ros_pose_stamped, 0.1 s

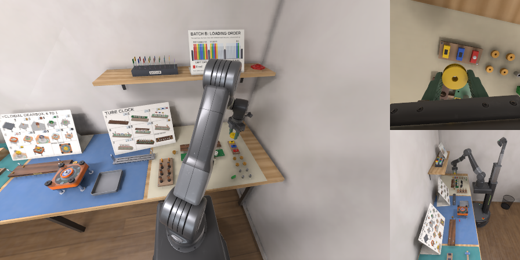R 501 -361 119, 0 0 -100, -96 -27 0, 44. Base. Head -9 41. Camera -85 -15 723, 74 -11 -66, -15 -99 0
pose: {position: {x: 0.5007, y: -0.3613, z: 0.1191}, orientation: {x: -0.797, y: 0.603, z: -0.001, w: 0.001}}
gripper: {position: 0.0443}
base: {forward: 0.0000, left: 0.0000, turn_left: 0.000}
head: {pan: -0.149, tilt: 0.722}

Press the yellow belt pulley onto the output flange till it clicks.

pose: {position: {x: 0.4890, y: -0.3116, z: 0.1323}, orientation: {x: -0.823, y: 0.568, z: 0.000, w: 0.001}}
gripper: {position: 0.0344}
